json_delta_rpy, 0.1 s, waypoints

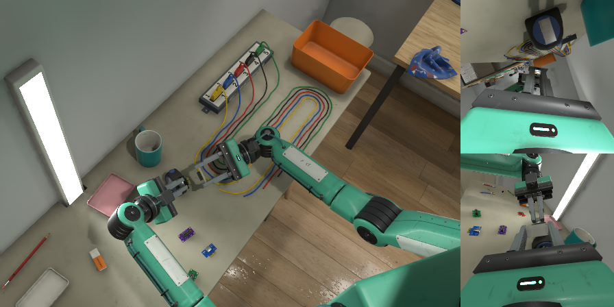R 610 193 124, -17 97 -17, 84 23 49, 44. L 600 258 113, 47 -79 -39, 83 24 50, 12. Camera 74 443 1219, 45 -27 -85, -32 -94 13

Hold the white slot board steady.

{"right": {"position": {"x": 0.7, "y": -0.5, "z": 0.7}, "rotation": {"roll": 0.1, "pitch": -0.1, "yaw": 0.1}, "grip": 0.31}, "left": {"position": {"x": 1.3, "y": 3.7, "z": -1.6}, "rotation": {"roll": -0.3, "pitch": 0.5, "yaw": 1.0}, "grip": 0.00}}
